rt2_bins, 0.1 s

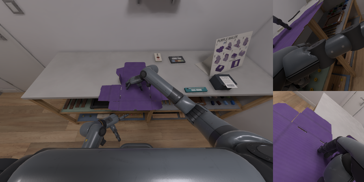R 561 16 816, 1 3 -100, 16 99 3, 96, tips 16 -13 122, 29 106 123, 6 107 124, -18 107 121. L 306 139 732, 9 -8 -99, -71 70 -12, 70, tips 125 -4 34, 33 -143 97, 6 -40 65, -13 -37 59. Base. Head 0 55. Camera 120 0 1407, 58 0 -82, 0 -100 0

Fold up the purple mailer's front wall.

0 128 128 128 128 128 128 0 128 128 128 128 128 128 128 128 128 128 128 128 135 124 128 127 127 130 68 128 128 128 128 128 128 128 128 128 128 128 128 128 128 128 128 128
